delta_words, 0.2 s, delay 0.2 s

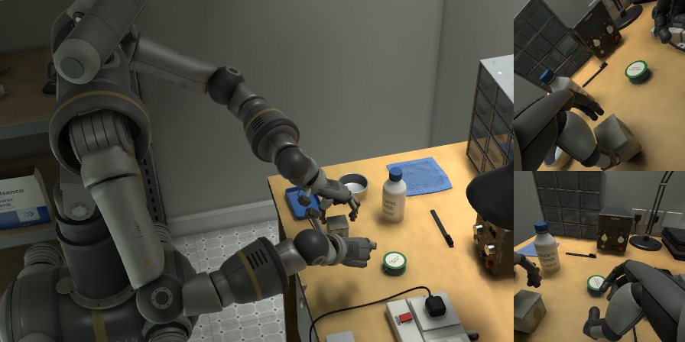R 131 1251 1166, 0 81 59, 100 0 0, 14, tips 14 21 91, 14 58 92, 5 37 62, -9 33 55, -18 32 50. L 109 1279 1295, 2 100 -2, -99 1 -16, 54, tips 12 -6 105, 20 -72 106, 6 -72 106, -8 -34 54, -19 -33 48. Camera 1352, -4 65 76, 100 6 0

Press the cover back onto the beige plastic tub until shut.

R right 0 open 1t500500500i500500500m500500500r500500500l500500500 L right 1 up 5 tipnear 1 ccw 1 open 1t500500500i500500500r500500501l500500501
